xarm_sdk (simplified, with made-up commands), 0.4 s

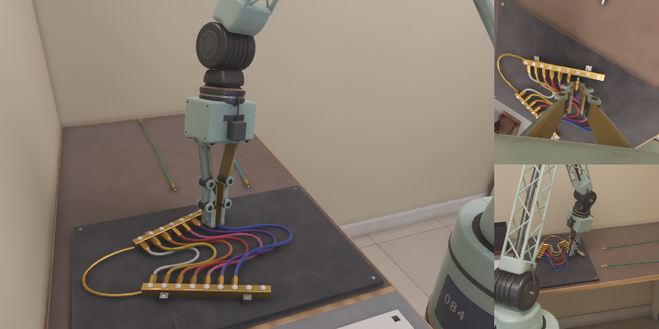R 573 -288 44, 15 22 -96, -91 -35 -22, 11. Base. Camera 751 384 547, -31 -82 -48, -94 34 2
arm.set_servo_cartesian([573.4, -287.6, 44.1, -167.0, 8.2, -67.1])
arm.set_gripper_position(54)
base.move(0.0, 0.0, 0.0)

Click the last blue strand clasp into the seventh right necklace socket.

arm.set_servo_cartesian([578.0, -295.9, 39.9, -166.9, 8.1, -67.2])
arm.set_gripper_position(2)
